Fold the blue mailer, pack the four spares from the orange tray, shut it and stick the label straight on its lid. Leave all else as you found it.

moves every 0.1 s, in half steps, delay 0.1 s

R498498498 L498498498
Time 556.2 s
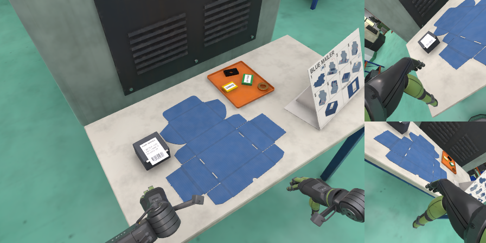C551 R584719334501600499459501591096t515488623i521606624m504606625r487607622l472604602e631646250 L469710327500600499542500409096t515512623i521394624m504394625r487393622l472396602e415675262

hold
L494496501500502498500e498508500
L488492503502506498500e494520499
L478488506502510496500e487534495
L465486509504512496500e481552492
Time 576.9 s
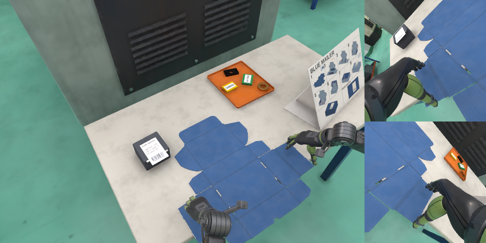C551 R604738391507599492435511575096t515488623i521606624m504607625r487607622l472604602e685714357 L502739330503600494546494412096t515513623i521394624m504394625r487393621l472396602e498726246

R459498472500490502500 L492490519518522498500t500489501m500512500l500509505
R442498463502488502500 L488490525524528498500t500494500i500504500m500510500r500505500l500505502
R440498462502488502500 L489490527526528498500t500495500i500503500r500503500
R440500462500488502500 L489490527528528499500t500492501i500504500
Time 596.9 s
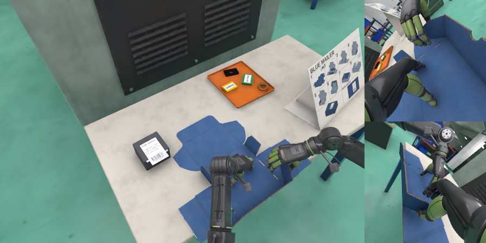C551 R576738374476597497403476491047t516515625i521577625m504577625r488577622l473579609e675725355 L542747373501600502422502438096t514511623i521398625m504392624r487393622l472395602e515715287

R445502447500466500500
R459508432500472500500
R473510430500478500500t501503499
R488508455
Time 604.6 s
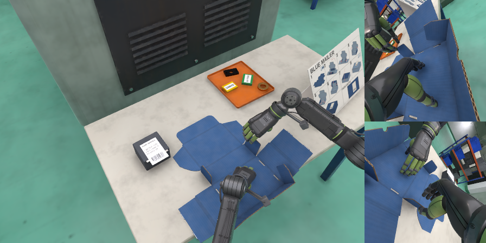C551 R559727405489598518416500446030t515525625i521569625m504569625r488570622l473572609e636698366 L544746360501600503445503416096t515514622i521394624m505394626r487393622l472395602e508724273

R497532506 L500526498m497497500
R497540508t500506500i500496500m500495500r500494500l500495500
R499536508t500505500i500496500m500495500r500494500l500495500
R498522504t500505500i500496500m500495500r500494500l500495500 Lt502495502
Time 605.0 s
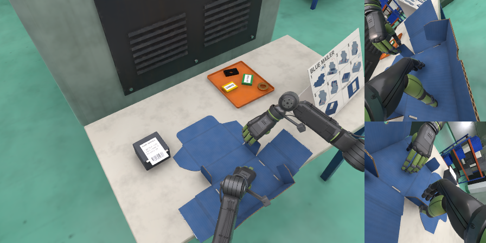C551 R558732406489598518416500446020t515530625i521566625m504565625r488565622l472567609e635700365 L544746360501600503445503416096t515513623i521394624m504394625r487393622l472395602e508724273

R498506500t500505500i500496500m500495500r500494500l500494500
Rt500505500i500496500m500494500r500494500l500494500
R498498498t500505500i500496500m500495500r500494500l500494500 Lt502495502m497496501
Rt500505500i500495500m500494500r500494500l500494500
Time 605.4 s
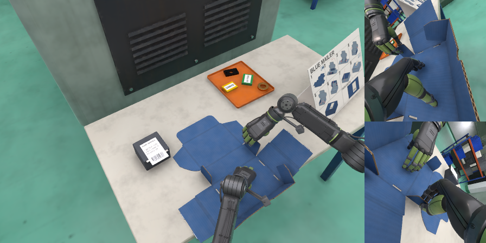C551 R558735406489598518416500446009t515536625i521561625m504559626r488557622l472561609e635701365 L544746360501600503445503416096t515513623i521394624m504394625r487393622l472395602e508724273

R496500498t500506500i500495500m500494500l500494500
Rt500501500i500495500r500498499 Lt502494502
R498500500t500501499i500495500m500500499 Lm497496500
R498500500t500505499i500497500m500498499l500497500 Lt503494502
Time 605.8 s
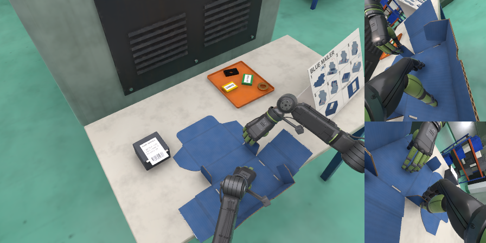C551 R557735406489598518416500446001t515538626i521555625m504553626r487552622l472553610e635701365 L544746360501600503445503416096t515513623i521394624m504394626r487393622l472395602e508724273

Rt502519493i499494497m500495497r500499499l500497500
R498500500t504531486i499488494m501491496r500497499 Lm497496500
Rt505539479i499483491m501488494r501496498
Rt505536480r501495498
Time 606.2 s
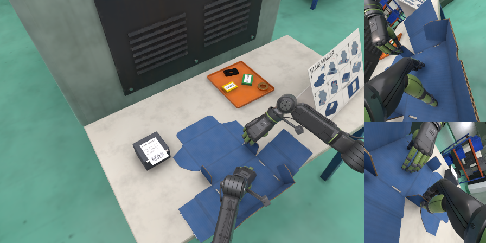C551 R557735406489598518416500446000t515541625i521553625m504553626r487553622l472550610e634701365 L544746360500600503445503416096t515513623i521394624m504393625r487393622l472395602e508724273

Rt505536481r501494498
R502496498t505533483i503485493r501495498
R510490483504502504500t504529486i503487494m501490495e539514506
R521486464509502507500t503526488i501489495r501496498e569528507 Lm498497500
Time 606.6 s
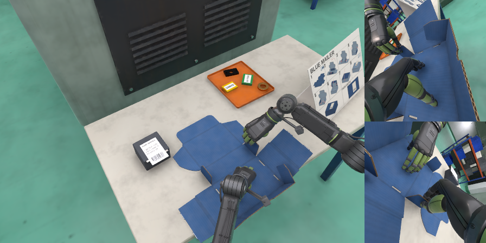C551 R557734405488598518416500446000t515540625i521552625m503553626r487553622l472550610e635701365 L544746360501600503445502416096t515513623i521394624m504393625r487393622l472395602e508724273

R531490451511500509500t502525489i498491496m501492496r500497499
R533498447511500507500t504523490i500492496 Lm498498501
R533504447511500507500t504522491m502493497r500498499
R531516445511500507500t505521492r501497499 Lt501492503m497502502
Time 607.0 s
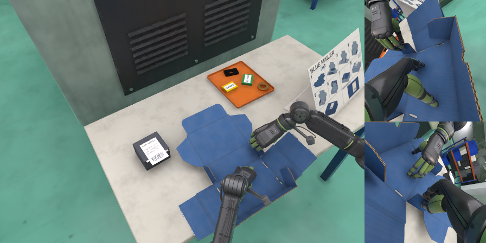C551 R562732397482594528416500446000t512540624i521553625m503552626r487552622l472550610e650708366 L545747360500600502445502417096t516514622i521394624m505389624r487393622l472395602e508723273

R529530449511500507500i499491497m501493497 Lt501491503m497503502
R528540453509500505500t507519493r501498499 Lm497504502
R523546464504500502500t508519493r500498499 Lt501491502m497506501
R516548476502498500500
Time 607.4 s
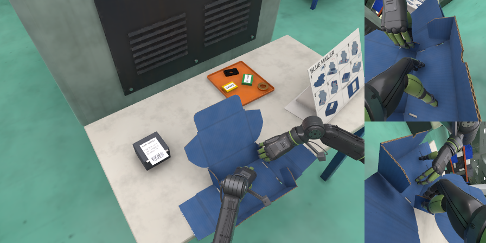C551 R568735387476590537416500446000t512541624i520554625m504553626r488552621l471550610e663714363 L545747360500600502445502416096t516513623i521394624m504389625r487393622l472395602e509724273

R509538491r500499500l502498499 Lt501491502m498508502
R504524500498500498500t505518493i500490496 Lm499509502
Rl501499499 Lm499510502
Rl500499500 Lt502490503m499511502
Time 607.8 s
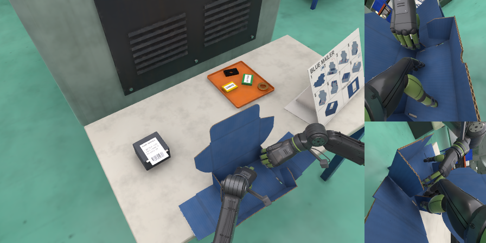C551 R569739384475589538416499446000t515541624i521555625m504552626r488552621l473549609e667717361 L545747360500600502445502416096t515514622i521394624m503389624r487393622l472395602e509723273

Lt502489503
Lm499512503
Lt502488504m499513503
R498500502500500500500 L498502502500500500500m500514503
Lt502487504m500515503
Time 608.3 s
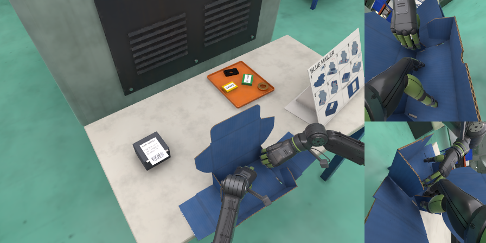C551 R569739384475589537416499445000t515541624i521555625m504552626r488552621l472549610e667717361 L545747360500600502445502417096t515514623i521394624m503390625r487393622l472395602e509724273

hold
Rt502517494 Lt500493502
Lt500494501m500504500
R500508500 L498510498498500500500t499496501m500503500
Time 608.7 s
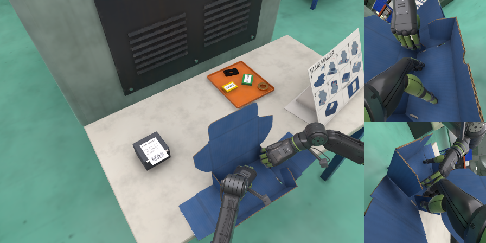C551 R569738385475589537416499445000t515541625i521555625m504552626r488552621l472550610e667717361 L545746361500600503445502416096t516508624i521394624m503399627r487393622l472395602e509723273

R502518502500500496500 L496522496496500500500t499497501m500502500
R504526504497502494500 L493534495494500501500t499498501m500501500
R504526504 L493536495492500501500t499498500m500500501
Lt499499500m501499501
